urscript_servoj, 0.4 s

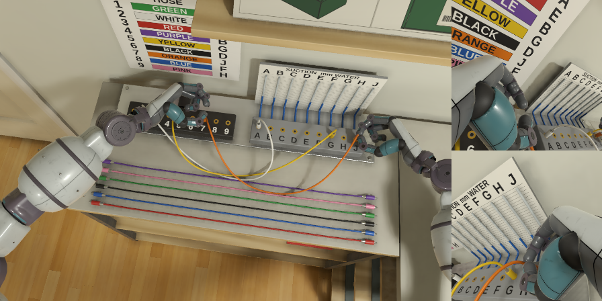R joints 103 52 -68 67 137 -41 4, 950 -301 80, 0 89 -45, 100 1 1, 0, tips 23 49 134, 28 66 136, 9 56 78. L joints 113 49 -82 84 122 -23 32, 932 123 138, 1 -91 -41, -100 -1 1, 3, tips 24 -41 133, 27 -75 136, 8 -54 93. Torso joints 291. Base. Camera 478 -9 1094, 34 6 -94, 16 -99 -1
servoj([1.7919, 0.9081, -1.1863, 1.1612, 2.3844, -0.7222, 0.0741]) # right
rq_move(255) # right
set_thumb([0.023, 0.049, 0.134]) # right
set_index([0.028, 0.066, 0.136]) # right
set_middle([0.009, 0.056, 0.078]) # right
servoj([1.9805, 0.8574, -1.4282, 1.4620, 2.1285, -0.4066, 0.5655]) # left
rq_move(249) # left
set_thumb([0.024, -0.041, 0.133]) # left
set_index([0.027, -0.075, 0.136]) # left
set_middle([0.008, -0.054, 0.093]) # left
set_torso([0.291])
set_base([0.000, 0.000, 0.0000])

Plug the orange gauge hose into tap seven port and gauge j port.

servoj([1.7398, 0.8770, -1.1136, 1.0895, 2.4706, -0.7724, 0.0135]) # right
set_thumb([0.028, 0.072, 0.119]) # right
set_index([0.032, 0.045, 0.122]) # right
set_middle([0.009, 0.056, 0.079]) # right
servoj([1.9798, 0.8558, -1.4274, 1.4595, 2.1294, -0.4076, 0.5641]) # left
set_thumb([0.024, -0.041, 0.134]) # left
set_middle([0.008, -0.054, 0.092]) # left
set_base([0.000, 0.000, 0.0001])
